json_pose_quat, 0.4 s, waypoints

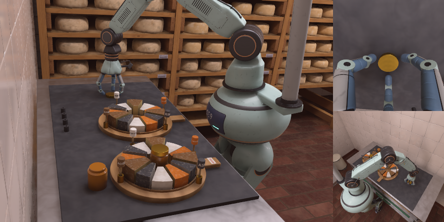R 416 -355 837, -1 0 -100, 35 94 0, 62, tips 0 -39 146, 34 19 146, -34 19 147. Base. Camera 699 1046 1359, -34 -85 -39, -94 34 8
{"arm": {"position": [0.416, -0.355, 0.837], "rotation": [0.003, -0.180, -0.984, 0.000], "gripper": 0.062, "thumb": [0.000, -0.039, 0.146], "index": [0.034, 0.019, 0.146], "middle": [-0.034, 0.019, 0.147]}, "base": [0.000, 0.000, 0.000]}

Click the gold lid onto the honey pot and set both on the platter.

{"arm": {"position": [0.418, -0.355, 0.826], "rotation": [0.006, -0.180, -0.984, 0.001], "gripper": 0.060, "thumb": [0.000, -0.036, 0.146], "index": [0.031, 0.018, 0.146], "middle": [-0.032, 0.018, 0.146]}}
